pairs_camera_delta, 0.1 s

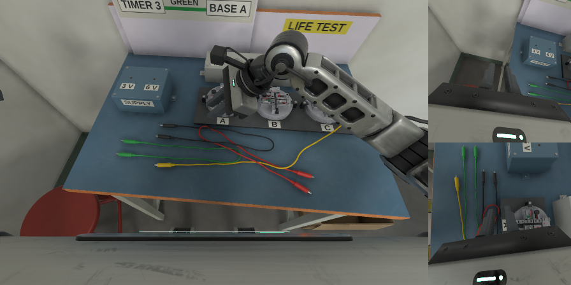R -4 -84 467, -59 29 76, -5 -95 32, 22. L -420 -87 342, 0 -31 95, 100 6 2, 22. Base. Head 0 60. Camera 453, 0 -50 -87

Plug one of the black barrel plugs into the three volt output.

R: position x=-44 y=+5 z=+10 rotation rx=-9.5 ry=+0.9 rz=+4.7 | L: position x=+1 y=+0 z=+0 rotation rx=+0.2 ry=-0.1 rz=-0.2 | base forward=+0 left=+0 turn_left=+0.0 | head pan=-0.1 tilt=-0.1
